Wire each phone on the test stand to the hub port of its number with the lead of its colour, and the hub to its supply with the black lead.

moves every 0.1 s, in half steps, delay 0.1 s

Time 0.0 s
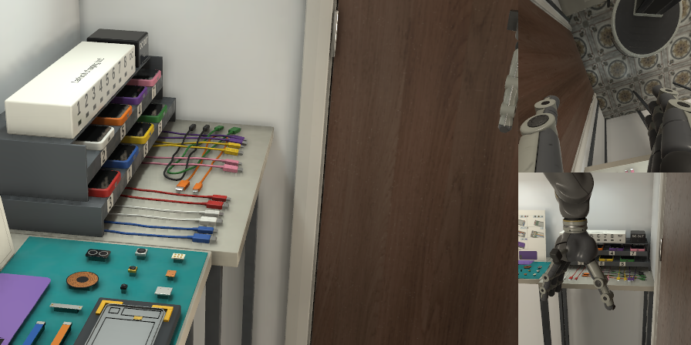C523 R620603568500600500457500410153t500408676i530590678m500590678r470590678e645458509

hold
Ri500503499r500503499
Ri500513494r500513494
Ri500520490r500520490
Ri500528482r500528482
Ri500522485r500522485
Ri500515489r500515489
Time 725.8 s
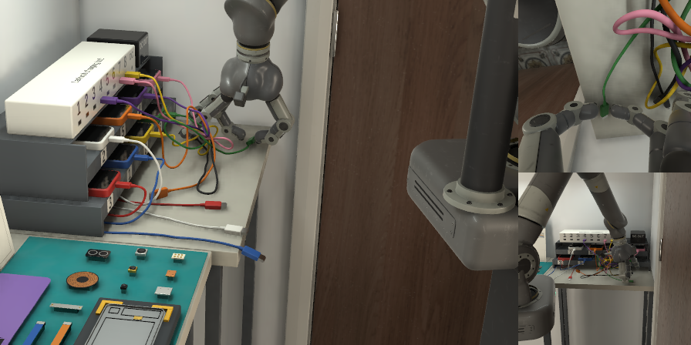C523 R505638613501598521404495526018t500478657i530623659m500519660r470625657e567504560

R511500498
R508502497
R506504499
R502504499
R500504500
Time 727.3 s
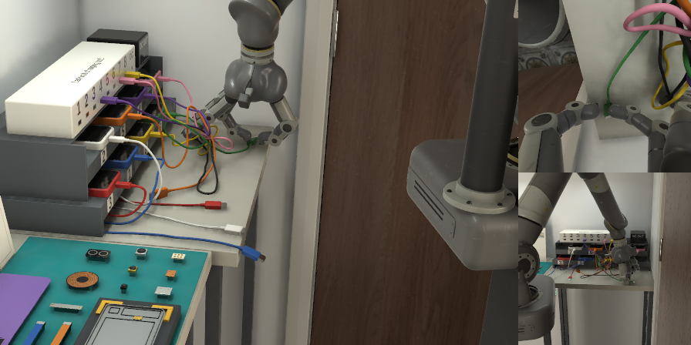C523 R506639613501598521404495526011t500481657i530622660m500515659r470622660e567504560

Rt500503499i500500499m500495499r500500499
Rt500499502i500504497m500505504r500505496
Rr500505496
Rr500503497
Rm500501501r500504496
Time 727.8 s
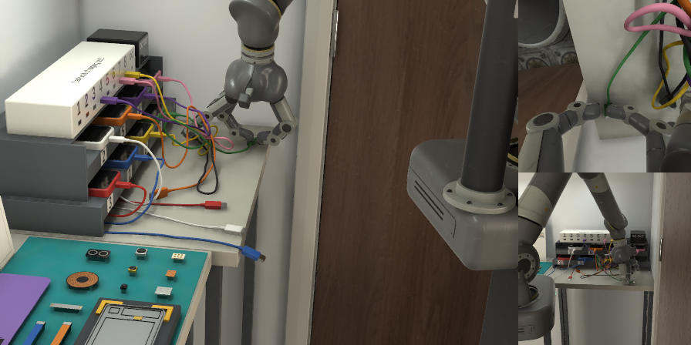C523 R506639613501598521404495526008t500483657i530625657m500514660r470622659e567504560

R498498501500498496500t500502499i500498502m500496498r500501499
R494500501499494494500t500502500i500499500m500498500r500502498
R491502501500492496500t500502499m500497498r500500501
R492500503499492498500t500504499i500497503m500496498r500494505
R496500500501496502500t500500501i500503497m500499500r500501500
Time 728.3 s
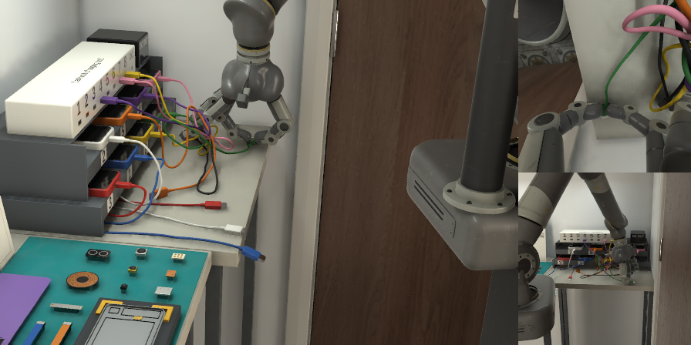C523 R505639613503598521402498522005t500484657i530620661m500512659r470624657e565505561

R500500500502498503500t500501499i500503498m500497499r500499501
R500500500t500499501i500504496m500503502r500505496
Ri500504497r500504496
hold
Ri500503497m500501501r500503497
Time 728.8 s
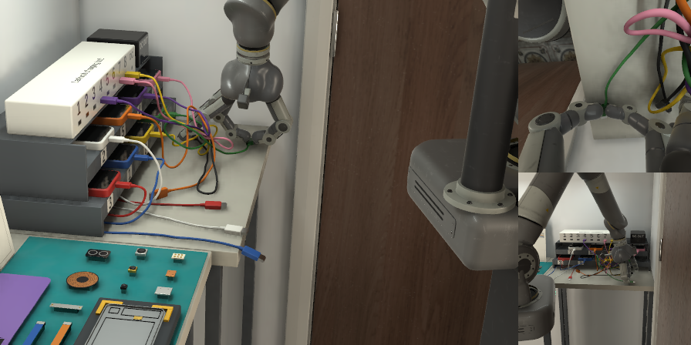C523 R504640613501598521402497520004t500485658i530624657m500512660r470622659e566505560

Rr500505496
Rr500503497
Ri500501499r500503497
Rr500501499
hold
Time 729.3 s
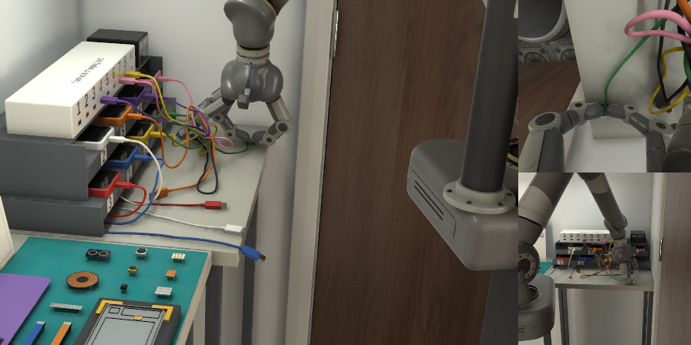C523 R504640613501598521402497520005t500485658i530626656m500513660r470624657e566505560

Ri500500501
hold
R497500499499502498500
R495500496498502497500i500498501
R496500498
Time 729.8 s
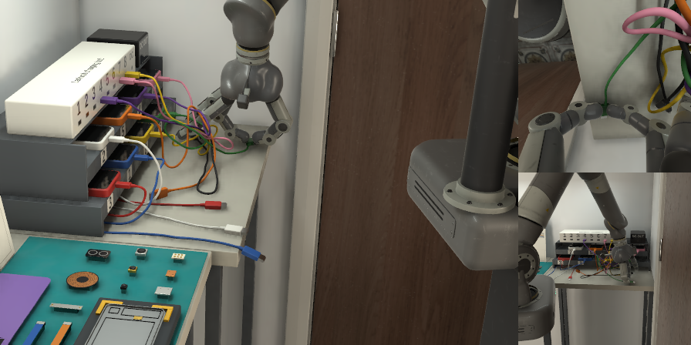C523 R504640613502598521402498521005t500485658i530624657m500513660r470625657e565505561

Ri500502498
Ri500505496
Ri500505496
hold
Rt500499500m500501500
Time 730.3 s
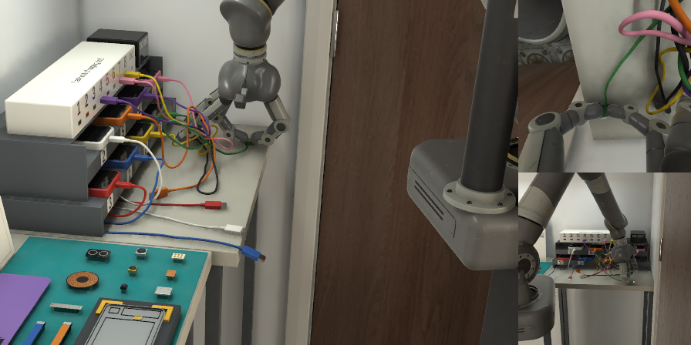C523 R504640613503598521402498521005t500485658i530625657m500513660r470625657e565506561

R498498501501500497500t500498500i500501499m500502500
R497498499499502494500
R497500499t500498500
Ri500502498
hold
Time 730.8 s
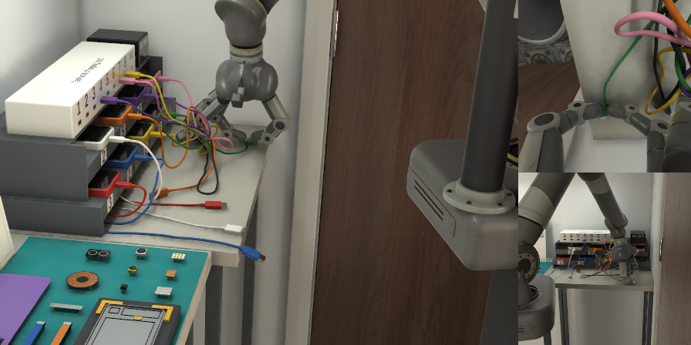C523 R503639613506598520402501521009t500483658i530624658m500515660r470625657e563506561

Ri500503497
Ri500503497
Ri500502498
Ri500503497
R502500499
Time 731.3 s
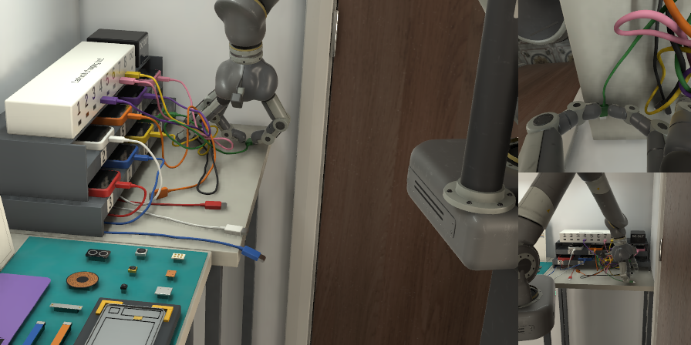C523 R503639613505598520402501521009t500483658i530623658m500515660r470625657e563506561

Ri500503497
R504500500
R504502500501498502500
R502504499502498503500
R502504499500500504500
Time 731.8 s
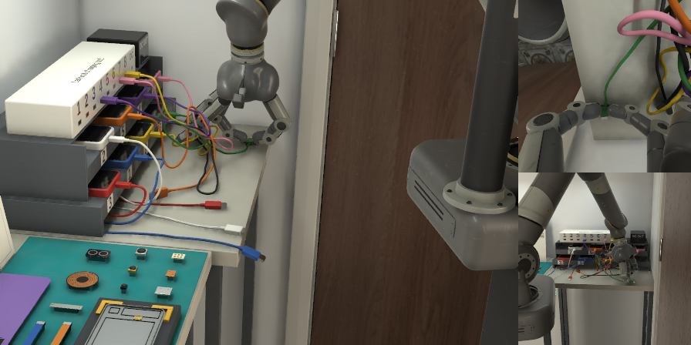C523 R504640613504598520402500521009t500483658i530623659m500515660r470625657e564506561

R502504499
Rm500501500
hold
Rm500502501
hold
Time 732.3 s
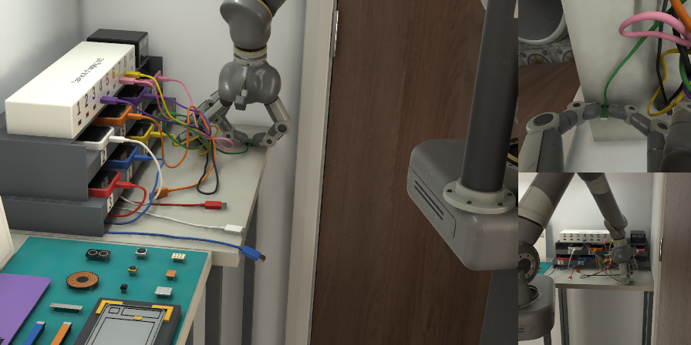C523 R504640612503598520402499521009t500483658i530623659m500514659r470625657e564506561

R500502500502498503500
R500504500501498506500
R502504499501498506500m500502502
hold
R500504500
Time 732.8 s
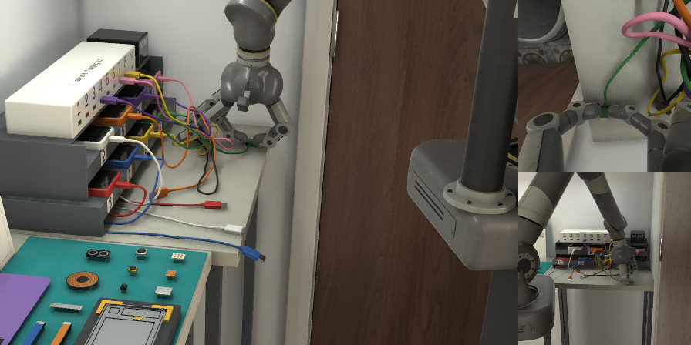C523 R504640612499598522402495519009t500483658i530623659m500515659r470625657e566505560

Rm500503503
hold
Rt500498500m500505503
hold
R501506502499500503500m500506504
Rm500506504
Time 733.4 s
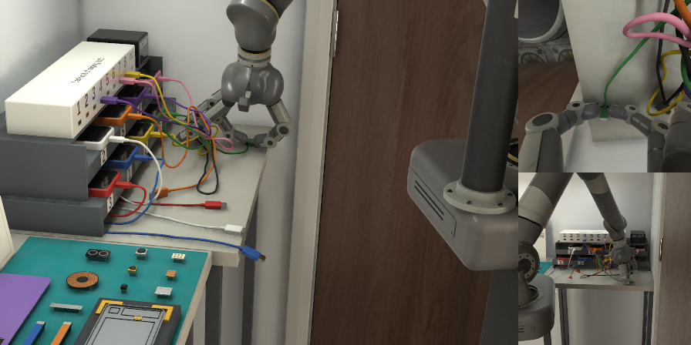C523 R504641612498598522402494519011t500481658i530623659m500515659r470625657e566505561

R502506499m500507504
R500506500500500500500m500507505
hold
hold
Rm500505504
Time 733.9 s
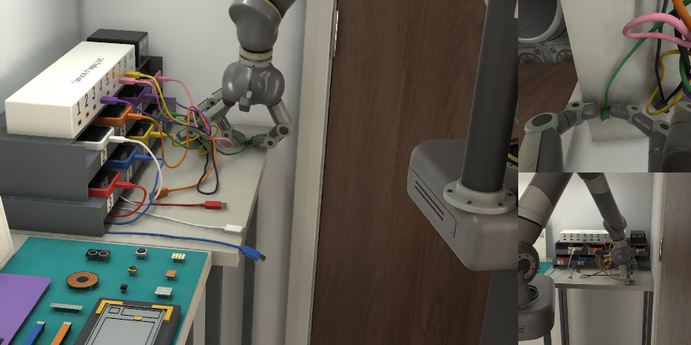C523 R504641612497598522402493519017t500481658i530623659m500521663r470625657e566505561

Rm500499499
Ri500503497m500498499
Rm500497498
Rm500497498
Rm500497499
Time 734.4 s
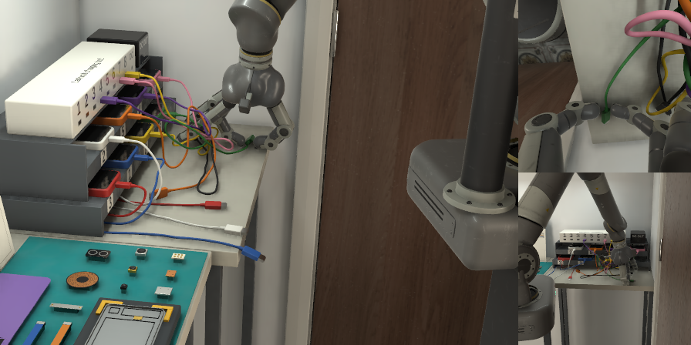C523 R504641612498598522402493519015t500481658i530623659m500519661r470625657e566505561

hold
hold
hold
hold
hold
R500494500500500496500
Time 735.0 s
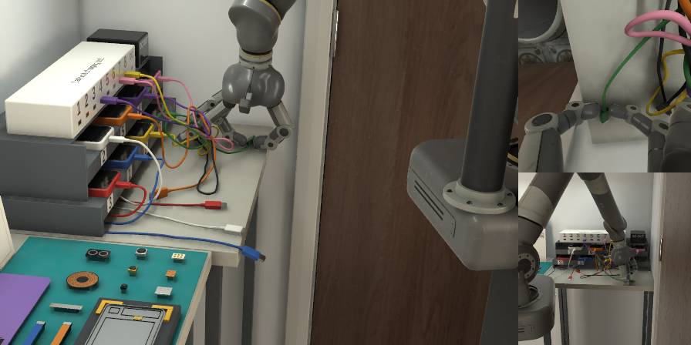C523 R504641612498598522402493519013t500481658i530623659m500517660r470625657e566505561

R498486501497502492500
R496480500498502489500
R494478501498502489500
R497486502499502494500i500504496
R499496503i500505495
